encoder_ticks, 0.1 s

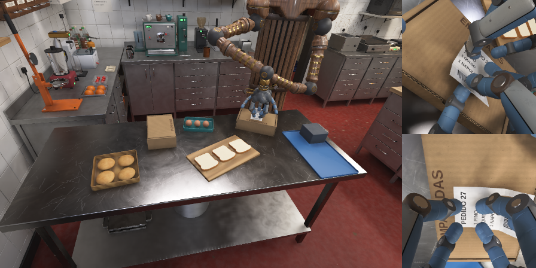R joints 44 86 -109 104 81 -72 -62, 652 -192 990, -1 1 -100, -55 83 1, 34, tips 0 -27 179, 27 0 178, 0 27 179, -27 0 179. L joints 19 18 -86 113 152 83 56, 577 -174 986, 80 -16 -57, 56 -12 82, 0, tips 0 8 179, 115 0 177, 0 -8 178, -115 0 177. Torso joints 475. Base. Camera 1936 -450 1723, -80 -7 -59, -12 99 4
2545,3026,806,3228,2975,1227,1346,34,0,-27,179,27,0,178,0,27,179,-27,0,179,2269,2253,1065,3330,3774,2994,2684,0,0,8,179,115,0,177,0,-8,178,-115,0,177,475,0,0,2048

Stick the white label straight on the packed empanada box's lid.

2541,3011,794,3221,2956,1235,1352,34,0,-27,178,26,0,178,0,27,178,-27,0,178,2272,2251,1062,3329,3772,2992,2684,0,0,1,175,115,0,177,0,0,174,-115,0,178,475,0,0,2048
